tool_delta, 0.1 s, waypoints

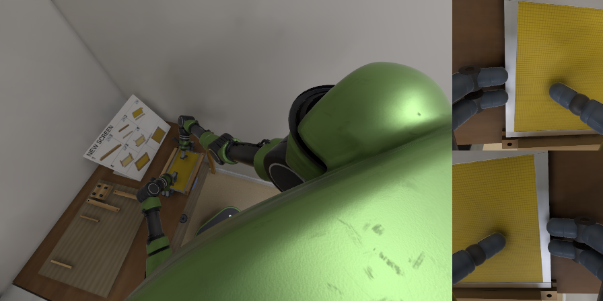R -244 883 446, -2 100 -8, 30 8 95, 38, tips 0 -29 130, 12 25 129, -12 26 130. L -308 882 230, 3 100 8, 30 -9 95, 37, tips 0 29 129, 12 -26 130, -12 -25 129. Base. Head -37 62. Camera 1688, 0 88 47, 100 0 0

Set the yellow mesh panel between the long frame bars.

R500503489501500502492t500500500i500502501m500484494 L500497487499499501491t500500500i500511496m500506498 E502500
